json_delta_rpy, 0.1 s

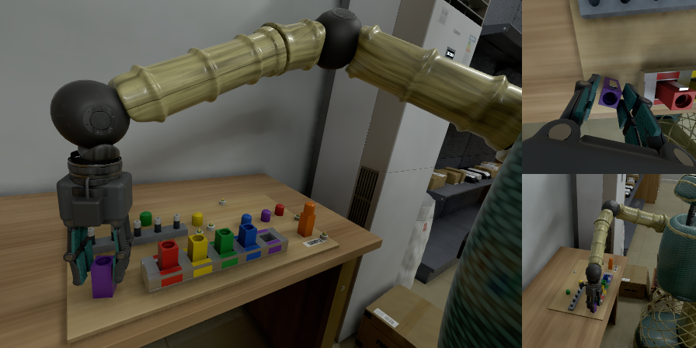R 566 379 65, 0 0 -100, -46 -89 0, 40. Camera 162 448 355, 69 -65 -30, -65 -75 13

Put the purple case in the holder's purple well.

{"arm": {"grip": 0.16}}
